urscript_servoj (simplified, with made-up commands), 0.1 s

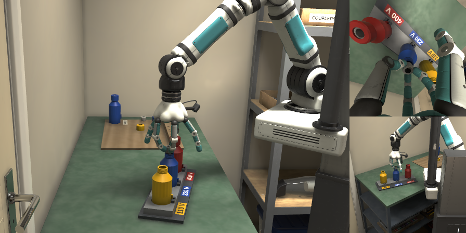R joints -56 27 105 2 48 -48, 353 439 159, -2 2 -100, -21 98 2, 21, tips 0 -18 146, 89 -29 145, 11 15 146, -11 15 146, -89 -29 145. Torso joints 728. Base. Camera -265 1391 581, 51 -81 -27, -84 -55 4
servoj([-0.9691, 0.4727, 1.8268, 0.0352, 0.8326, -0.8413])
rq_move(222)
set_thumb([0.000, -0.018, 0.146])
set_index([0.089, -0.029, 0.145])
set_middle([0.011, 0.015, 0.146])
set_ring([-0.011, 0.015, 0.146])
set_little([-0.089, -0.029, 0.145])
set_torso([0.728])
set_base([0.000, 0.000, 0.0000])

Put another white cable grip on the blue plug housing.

servoj([-0.9701, 0.4834, 1.8284, 0.0358, 0.8203, -0.8417])
rq_move(245)
set_thumb([0.000, -0.003, 0.138])
set_middle([0.002, 0.003, 0.137])
set_ring([-0.003, 0.005, 0.139])
set_base([0.000, 0.000, -0.0001])
